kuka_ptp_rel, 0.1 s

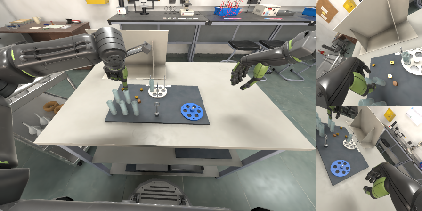R joints 85 69 -52 113 93 -86 14, 438 -278 1029, 0 0 -100, 86 51 0, 16, tips 15 31 124, 22 62 125, 4 62 125, -13 62 121, -28 65 109. L joints 105 40 -89 112 68 -101 96, 492 170 972, 0 0 -100, -88 -48 0, 20, tips 15 -22 124, 15 -71 125, 7 -43 74, -10 -40 66, -22 -40 59. Torso joints 308. Base. Head 2 48. Camera 101 2 1275, 67 3 -74, 4 -100 0

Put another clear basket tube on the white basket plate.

R: GRIP(16.1)
L: PTP_REL {A1 -0.89, A2 0.25, A3 -0.37, A4 0.74, A5 -0.84, A6 0.38, A7 0.69}
L: GRIP(19.6)
